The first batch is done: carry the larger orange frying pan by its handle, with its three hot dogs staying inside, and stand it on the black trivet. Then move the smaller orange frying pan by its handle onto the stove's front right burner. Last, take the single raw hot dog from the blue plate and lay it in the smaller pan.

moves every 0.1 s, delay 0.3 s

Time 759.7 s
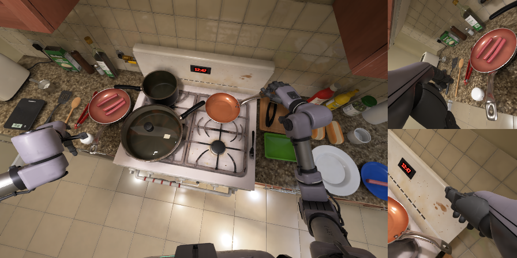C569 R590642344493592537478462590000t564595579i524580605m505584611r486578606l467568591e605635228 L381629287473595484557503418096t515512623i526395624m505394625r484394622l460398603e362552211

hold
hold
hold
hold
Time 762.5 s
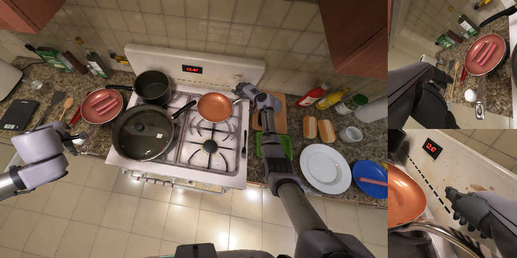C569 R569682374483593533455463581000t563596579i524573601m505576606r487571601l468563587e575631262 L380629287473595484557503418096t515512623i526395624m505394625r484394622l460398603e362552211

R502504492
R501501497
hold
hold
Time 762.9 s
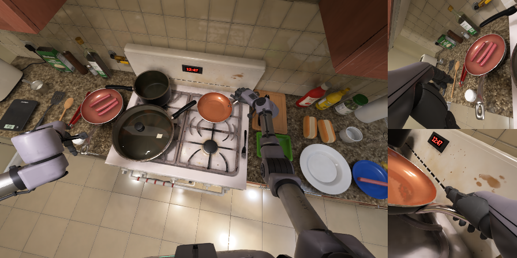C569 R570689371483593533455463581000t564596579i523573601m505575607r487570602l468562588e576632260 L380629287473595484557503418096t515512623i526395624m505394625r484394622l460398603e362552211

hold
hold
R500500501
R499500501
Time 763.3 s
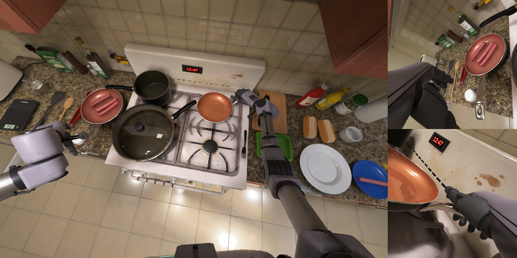C569 R570690370483593533455463581000t564596579i523573601m505575607r487570602l468562588e576633259 L380629287473595484557503418096t515512623i526395624m505394625r484394622l460398603e362552211

hold
hold
hold
Ri500496497m500495497r500495497l501497497
Ri499489491m500488490r501489491l502492492
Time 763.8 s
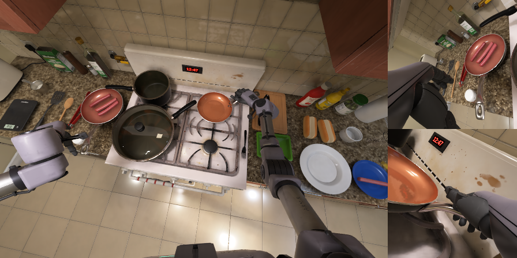C569 R570690371483593533455463581000t564596579i523573601m505575607r487570602l468562588e576632260 L380629287473595484557503418096t515512623i526395624m505394625r484394622l460398603e362552211

Rr501489491l502492492
Ri499491491m500490490r501491490l501493492
Ri500493490m500492489r500492489l500500501
Ri500494490m500493489r500494489
Ri500494490m500493489r500494489
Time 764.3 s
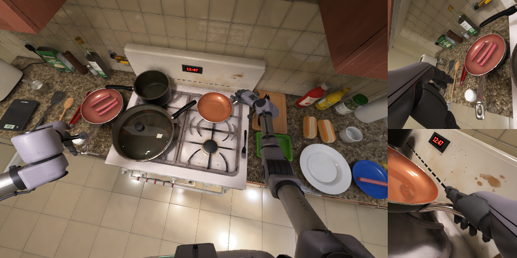C569 R570690371483593533455463581000t564596579i523562593m505564598r488559593l470554580e576633260 L380629287473595484557503418096t515512623i526395624m505394625r484394622l460398603e362552211

Ri500494489m500493488r500494489
Ri500494489m500493488r500494488
Ri500500499m500494488r500495488
R500499501i500501500m500500501r500500501l500499499
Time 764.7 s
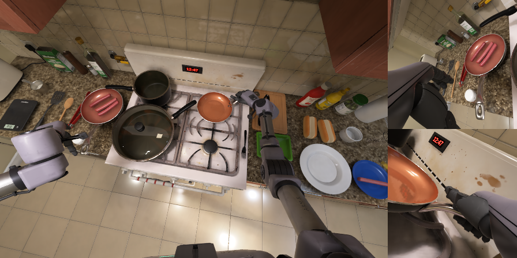C569 R570690371483593533455463581000t564596579i522555580m505555584r488551579l470555582e576633260 L380629287473595484557503418096t515512623i526395624m505394625r484394622l460398603e362552211

Rt498501500i500500499m500501500r500501500l500499498
Rt497501500i500500499m500500499r500500499l500498498
Rt496502500i500500498m500500498r500500499l500498498
Rt496502499i500500497m500500498r500500498l500498498
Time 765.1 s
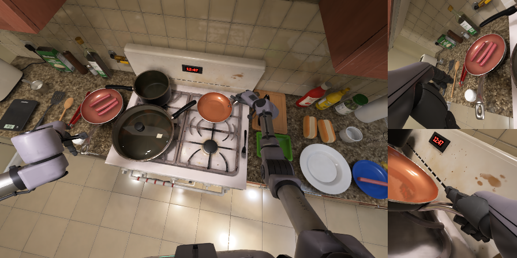C569 R570690371483593533455463581000t564596579i522552576m505549575r488546570l470555581e576632260 L380629287473595484557503418096t515512623i526395624m505394625r484394622l460398603e362552211

Rt496502499i500499497m500500498r500500498l500498498
Ri500499497m500500497l500499498
Rt496501499i500499497m500500497r500500497l500499499
Rm500500497l500499499
Ri500500497m500500497r500500498l500499499
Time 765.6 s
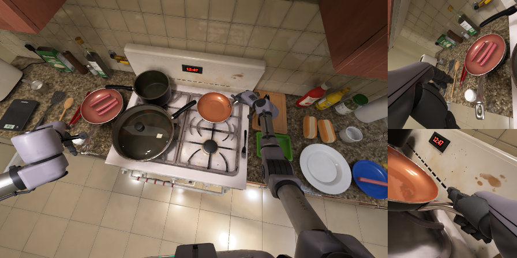C569 R570690371483593533455462581000t559598579i522551573m505550572r488547568l470552578e576632260 L380629287473595484557503418096t515512623i526395624m505394625r484394622l460398603e362552211

Rt498501500i500500497m500500497r500500498
Rm500500497r500500498l500499499
Ri500500497m500500497r500500498l500499499
R500499500500500500500i500500497m500500497r500500498
Rt501499500r500500498l500499499
Rt504498501i500500497m500500497r500500498l500499499
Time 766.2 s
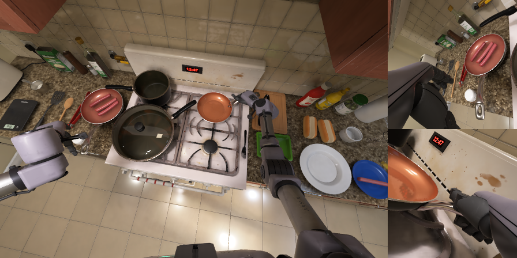C569 R570690371483593534455462581000t554600578i522549571m505550566r488547563l471550576e576632260 L380629287473595484557503418096t515512623i526395624m505394625r484394622l460398603e362552211

Rt507497501i500500497r500500498
Rt508496502r500500498l500499499
Rt507497501i500500497m500500497r500500498l500499499
hold
Ri500500497r500501498l500499499
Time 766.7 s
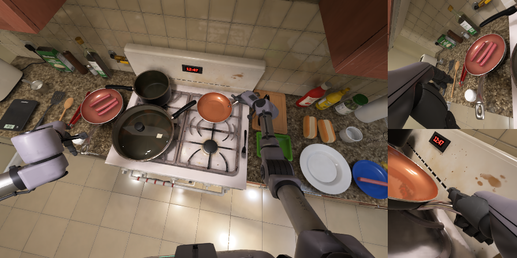C569 R570690371484593534455462581000t559598579i522548569m505549564r488547560l471549575e576633260 L380629287473595484557503418096t515512623i526395624m505394625r484394622l460398603e362552211

Rm500501497l500499499
Ri500500497r500501498
Rl500499499
Ri500500497m500501497r500501498l500499499
Rr500501498
Ri500500497l500499499
R500498500r500501498l500499499
Ri500500497m500501497r500501498
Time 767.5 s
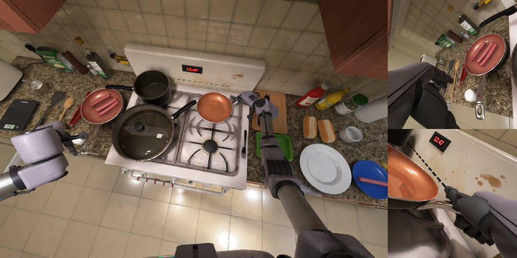C569 R570690371484593534454462581000t565595579i522546567m505548563r488546558l471547572e576633260 L380629287473595484557503418096t515512623i526395624m505394625r484394622l460398603e362552211

Ri500500497l500499499
Rr500501498l500499499
Ri500500497
Rm500501497r500501498l500499499
R500495502500500502500r500501498l500499499
R500489505501500504500i500500497
R501484503501500504500m500501497r500501498l500499499
R503482495501501504500l500499499
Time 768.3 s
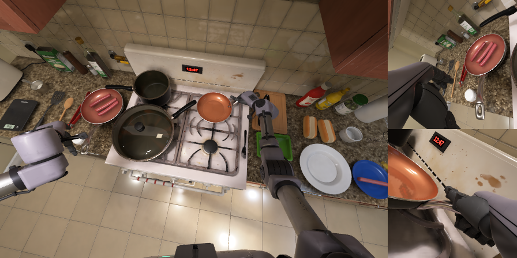C569 R570690371484593534454462581000t565595579i522544565m505547562r488545557l472545570e576633259 L380629287473595484557503418096t515512623i526395624m505394625r484394622l460398603e362552211

R504483482500503504500i500501496r500501498
R505484469500504503500l500500499
R502487459499505502500r500501498l500500499
R498493451499507502500l500500499
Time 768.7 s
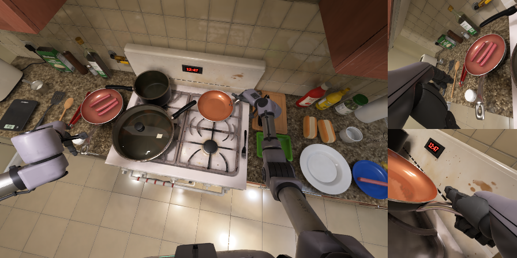C569 R571684370482591536456459580000t565595579i522543565m505547562r488545556l472544569e577634258 L380629287473595484557503418096t515512623i526395624m505394625r484394622l460398603e362552211

R495497447500507503500i500501496r500501498l500500499
R494498444500507503500l500500499
R495498445500507502500r500501498l500500499
R494498446500508502500l500500499
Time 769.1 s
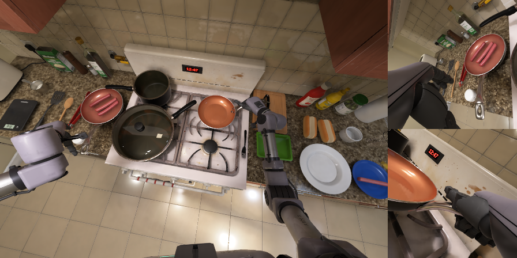C569 R572680353485591538464459584000t565595579i522542564m505547562r488545556l472544568e581643238 L380629287473595484557503418096t515512623i526395624m505394625r484394622l460398603e362553211

R494499446499508502500l500500499
R494499445499508503500r500501498l500500499
R494501449500507503500l500500499
R492504454500506502500l500500499
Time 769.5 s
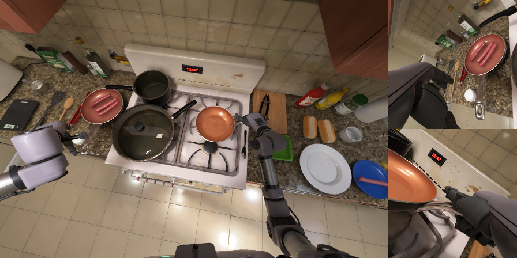C569 R570680329489591540473459587000t565595579i522542564m505546562r488545556l472544567e581648212 L380629287473595484557503418096t515512623i526395624m505394625r484394622l460398603e362552211

R491507461500504502500l500500499
R491507470500503502500l500500499
R494505481499502502500l500500499
R496502492l500500499
